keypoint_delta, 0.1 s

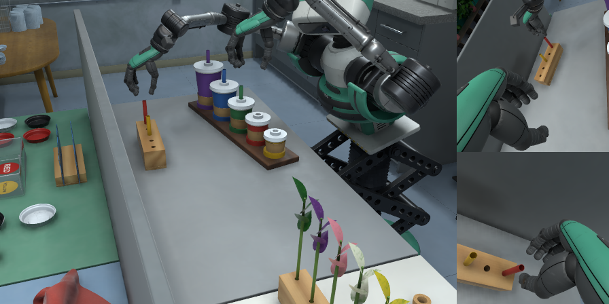R -255 545 1388, 0 100 1, -100 0 -6, 30, tips 15 25 124, 21 69 125, 4 69 126, -12 69 121, -28 71 110. L 56 383 1159, -1 100 0, 90 0 -44, 44, tips 15 -17 124, 21 -76 126, 4 -76 125, -12 -77 122, -28 -79 110. Base. Camera 1495, 0 48 88, 100 0 0

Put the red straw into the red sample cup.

R500513501492499499506499500t500505500i500496500m500496500r500496500l500496500 L500500500496500502504500498t500501500i500500500m500500500r500500500l500500500 B500500500
